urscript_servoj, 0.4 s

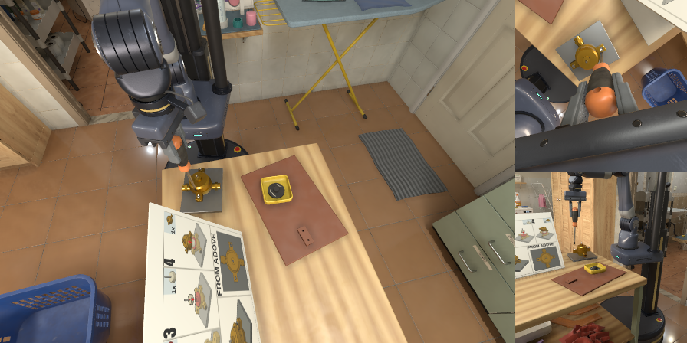R joints -22 22 68 0 88 119, 482 174 1112, 4 1 -100, 99 -11 4, 31. Torso joints 462. Base. Camera 774 362 1507, -53 -4 -84, -7 100 0
servoj([-0.3916, 0.3889, 1.1812, -0.0037, 1.5315, 2.0763])
rq_move(183)
set_torso([0.462])
set_base([0.000, 0.000, 0.0000])

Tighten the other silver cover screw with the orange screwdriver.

servoj([-0.3936, 0.3436, 1.1898, -0.0023, 1.5432, 1.2113])
rq_move(205)
